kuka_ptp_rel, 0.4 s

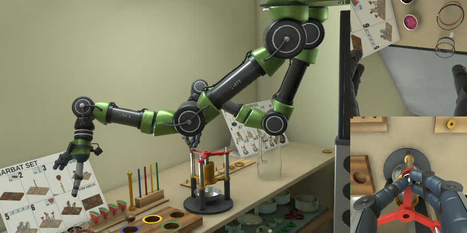R joints -10 14 106 37 -99 125, 539 -77 252, 0 -1 -100, -23 -97 0, 1, tips 0 -9 145, 12 9 147, -12 10 147. L joints 20 45 58 -27 -101 -46, 728 506 275, 47 14 -87, -80 49 -35, 126, tips 0 75 145, 12 -74 147, -12 -74 147. Torso joints 752. Base. Camera -213 1584 744, 44 -88 -20, -90 -43 -5

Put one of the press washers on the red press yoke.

R: PTP_REL {A1 0.06, A2 -0.03, A3 -0.63, A4 -0.03, A5 0.49, A6 -0.42}
R: GRIP(0.0)
R: SET_thumb({thumb_x 0.0, thumb_y -6.0, thumb_z 2.9})
R: SET_index({index_x 0.0, index_y 5.2, index_z 2.0})
R: SET_middle({middle_x 0.0, middle_y 4.2, middle_z 2.0})
L: PTP_REL {A1 -0.02, A2 0.07, A3 -0.15, A4 0.00, A5 0.05, A6 0.04}
